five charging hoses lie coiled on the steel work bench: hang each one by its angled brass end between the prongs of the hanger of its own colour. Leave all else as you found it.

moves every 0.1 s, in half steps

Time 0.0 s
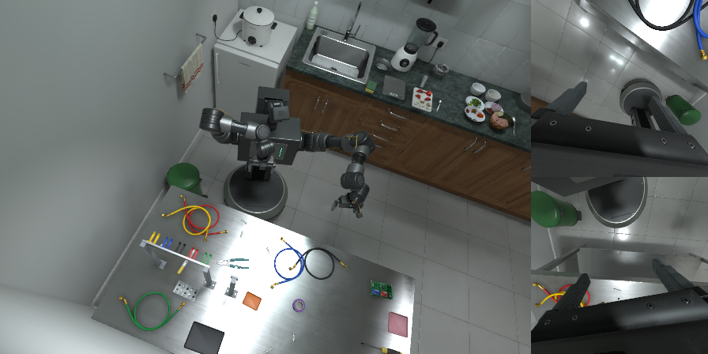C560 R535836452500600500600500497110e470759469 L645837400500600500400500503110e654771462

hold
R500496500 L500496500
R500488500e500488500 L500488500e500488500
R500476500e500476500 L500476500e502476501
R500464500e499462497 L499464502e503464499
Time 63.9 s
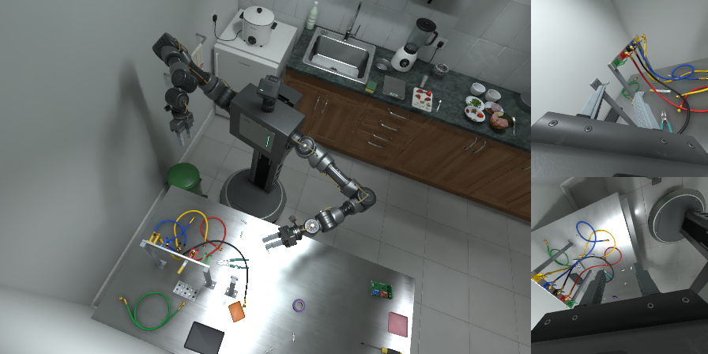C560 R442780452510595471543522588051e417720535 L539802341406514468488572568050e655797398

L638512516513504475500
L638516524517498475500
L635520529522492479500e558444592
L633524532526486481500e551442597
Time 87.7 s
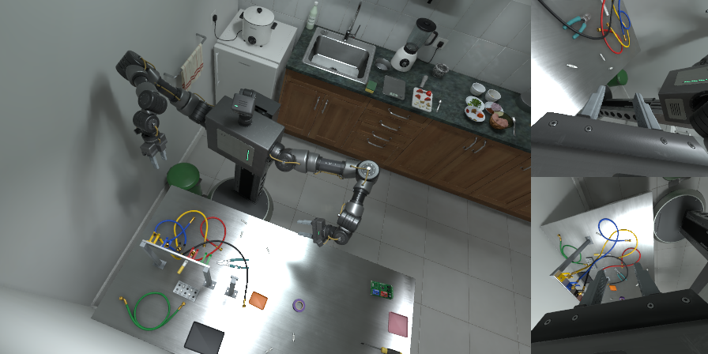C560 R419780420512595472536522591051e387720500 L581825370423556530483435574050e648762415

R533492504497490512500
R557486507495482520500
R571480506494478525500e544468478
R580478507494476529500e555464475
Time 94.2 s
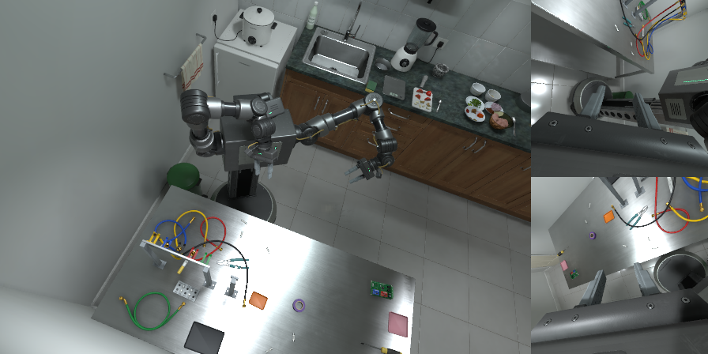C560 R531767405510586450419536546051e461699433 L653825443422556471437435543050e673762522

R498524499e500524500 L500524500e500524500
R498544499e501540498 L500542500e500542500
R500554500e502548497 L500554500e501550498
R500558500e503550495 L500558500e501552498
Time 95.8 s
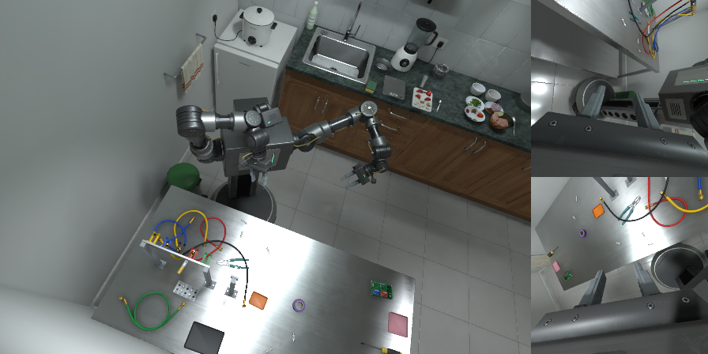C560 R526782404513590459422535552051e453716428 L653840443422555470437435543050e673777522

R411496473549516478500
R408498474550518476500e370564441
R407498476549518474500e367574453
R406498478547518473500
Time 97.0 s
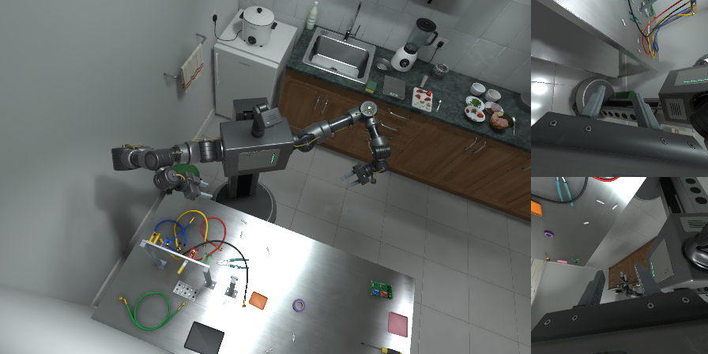C560 R471785392569570516465513593054e382774419 L653840443422556471437435543050e673777522

R400530476516526458500
R399534473514530462500
R400538472511532462500
R398542468509534463500
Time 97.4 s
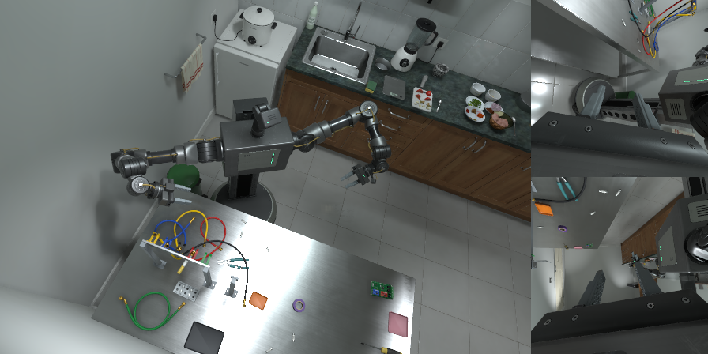C560 R451791387588547507487511599054e372799431 L653840443422556471437435543050e673777522

R400546464508536465500
R399548462506538466500e488584584
R400550460503540469500e490566593
R399552459502542473500e497552592
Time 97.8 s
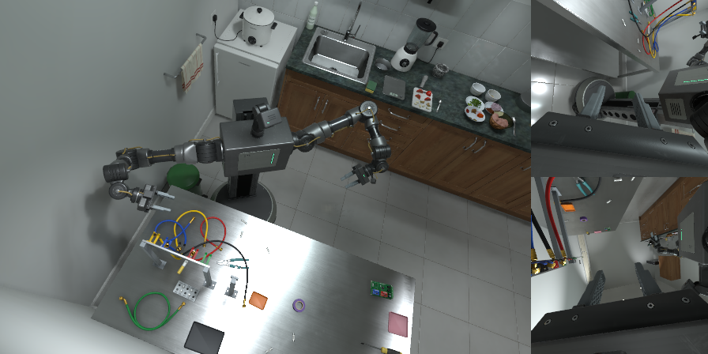C560 R432801380596525486513507599054e369816447 L653840443422556471437435543050e673777522

R400554453500544477500e502550574
R404560446503544480500e508548556
R408568436507546485500e508544537
R413572428510546492500
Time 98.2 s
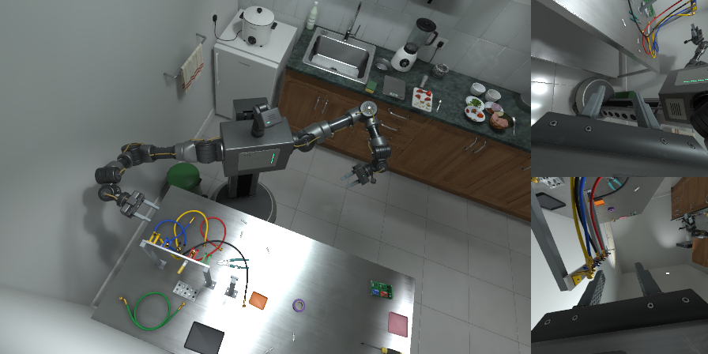C560 R413812370590513459541501591054e370825459 L653840443422556471437435543050e673777522

R420574420513546498500
R426576415517544503500
R433580410523542509500
R440580407527540514500
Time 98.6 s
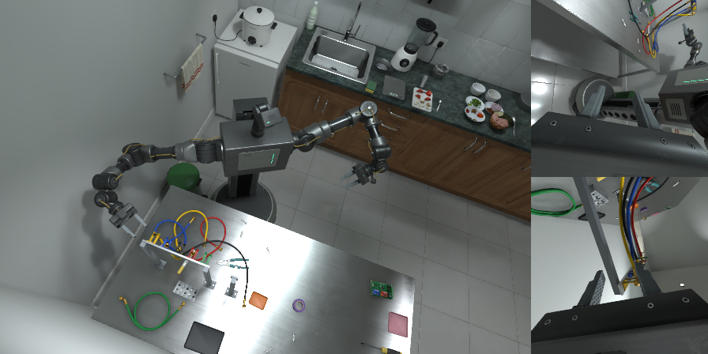C560 R398827355575519437565492575054e370827459 L653840443422556471437435543050e673777522

R450580406528538519500
R456580403531538522500e496468441
R461580403532536524500
R465578401533534527500
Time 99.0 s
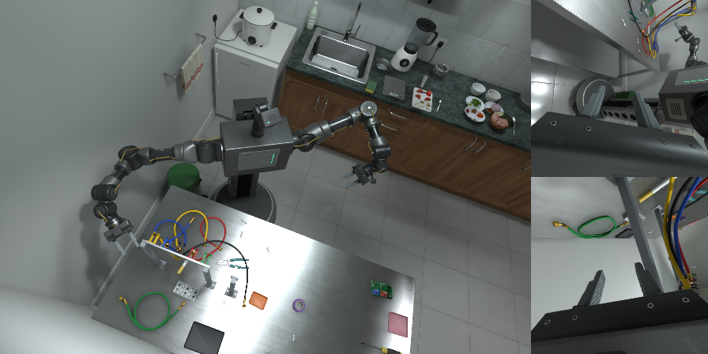C560 R388843337555541427583489555054e370820449 L653840443422556471437435543050e673777522

R469580401533530527500
R472578401531530526500
R473580399528528524500
R478584398526526523500e545444366
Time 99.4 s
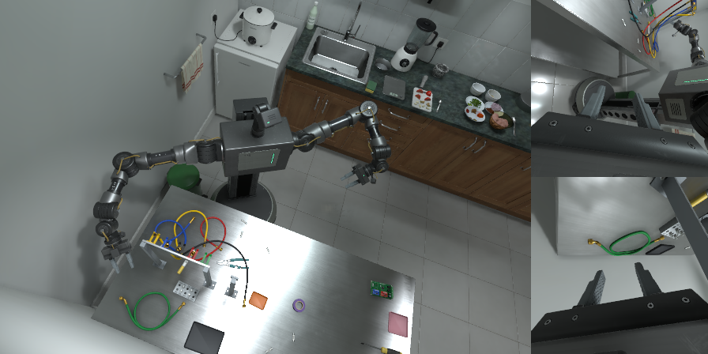C560 R382859319532563429593494537054e372807430 L653840443422556471437435543050e673777522

R488584397522522518500e559470362
R500582401517518515500
R506564417511512509500
R511548441506506506500
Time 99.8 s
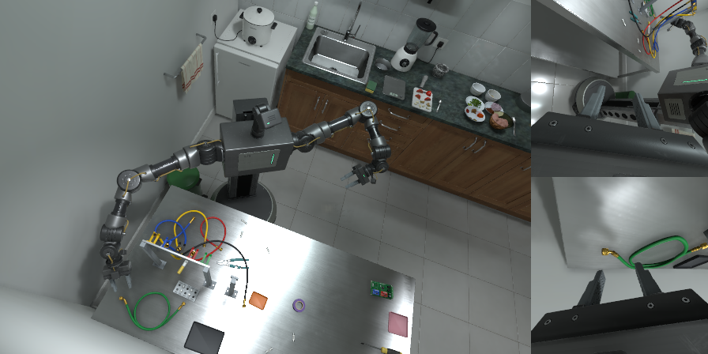C560 R379874301518574435597499525054e384804406 L653840443422556471437435543050e673778522

R509524466
R507508485
hold
hold
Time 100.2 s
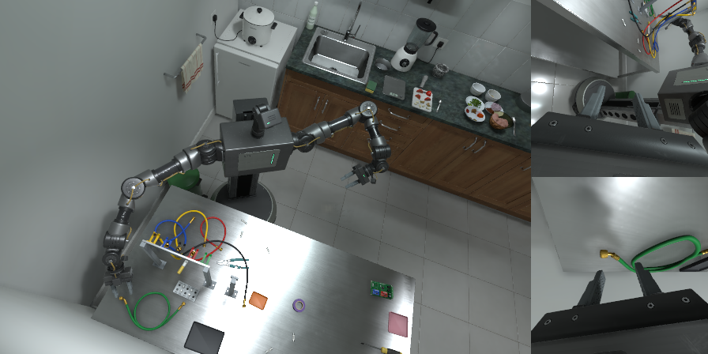C560 R380877297516575435597500524054e387805400 L653840443422556471437435543050e673778522

hold
hold
hold
R506506483500502500491
R510514464500504500482
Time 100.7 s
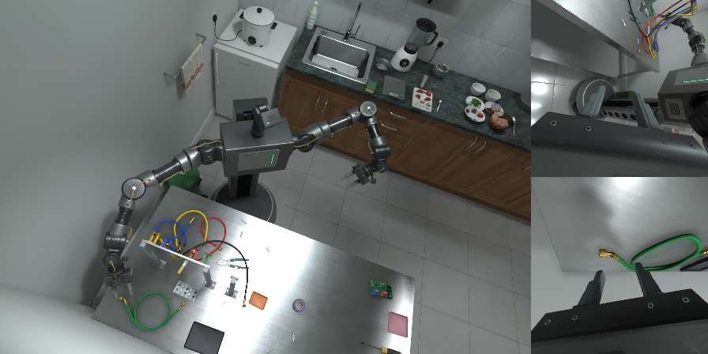C560 R381878295516575435597500523050e388805399 L653840443422556470437435543050e673778522

R514524450502506501500
R515528446502506501486 L501500498
R514532447500506500500
R514534455500506500500
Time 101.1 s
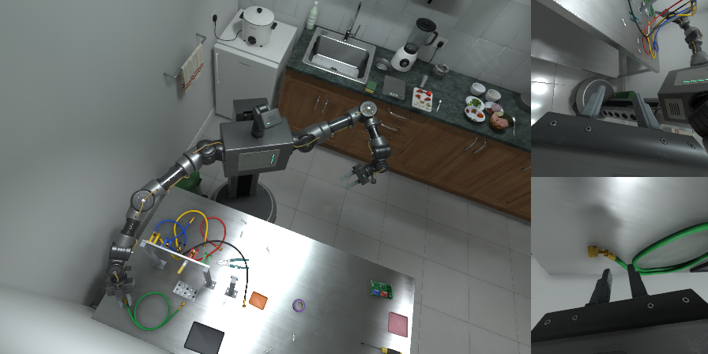C560 R384883285513575435598499520029e398811389 L653840443422556471437435543050e673778522

R509538466499506502500
R507536476
R503524488
hold
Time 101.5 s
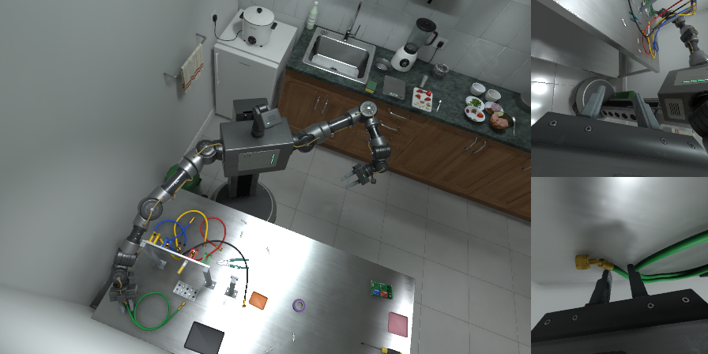C560 R385889281511575435598500518028e406818383 L653840443422556471437435543050e673778522

hold
R499500502500500500472
hold
hold
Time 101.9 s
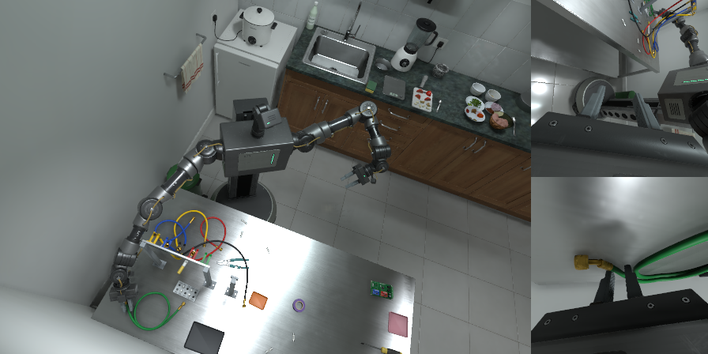C560 R385889281511575435598500518012e406818383 L653840443422556471437435543050e673778522

hold
hold
hold
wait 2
R500478500
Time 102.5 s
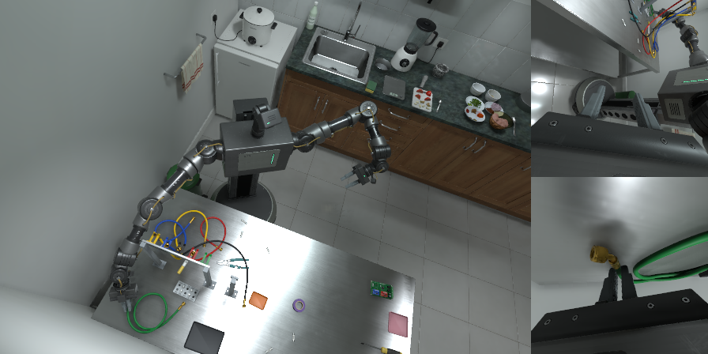C560 R385889281511575435598500518009e406818383 L653840443422556471437435543050e673778522

R498450499497498501500
R494412499492492502500
R490388501485486505500
R486372503479480508500
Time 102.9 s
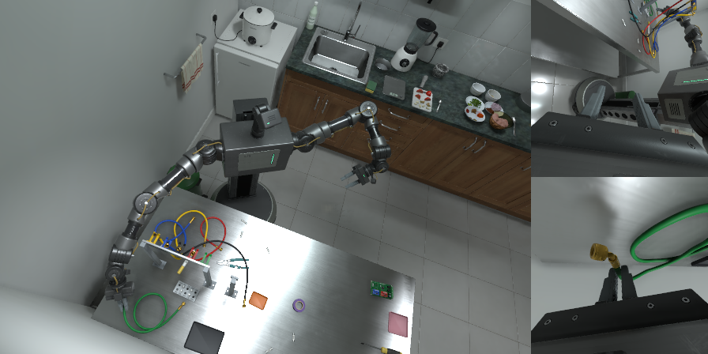C560 R384875281513572432598503522009e400809387 L653840443422556471437435543050e673778522

R483368504473476509500
R478370505470474514500
R478370505470474519500
R476372509468476525500
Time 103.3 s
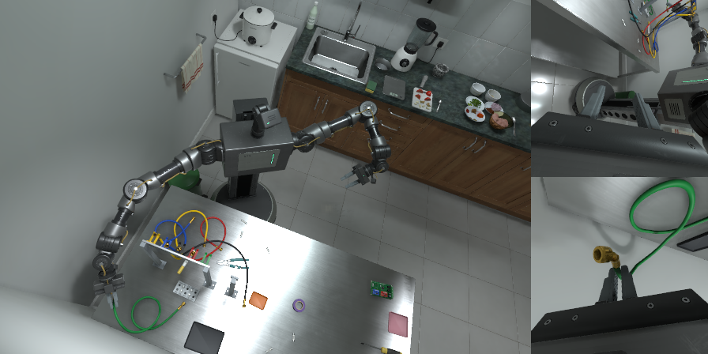C560 R380850282519560422592517536009e391800396 L653840443422556471437435543050e673778522

R478370510469478528500
R477374511470480531500
R477374511468480532500
R476376513468482532500
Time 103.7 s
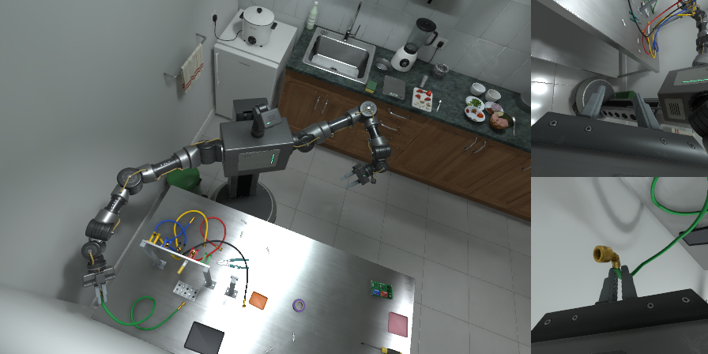C560 R376826284520547414580543542009e386793404 L653840443422556471437435543050e673778522

R476376513467482534500
R476376513469484535500
R478376512469484535500
R479374515469484535500
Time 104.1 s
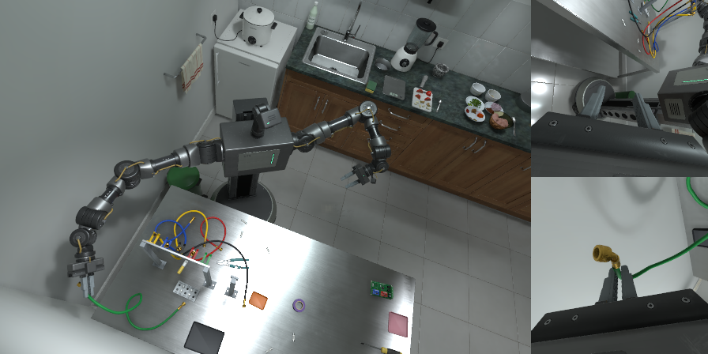C560 R371802286521534408562568539009e384788409 L653840443422556471437435543050e673778522

R480376518467486534500
R479374522466488533500
R480376525465490530500
R481374531463490529500
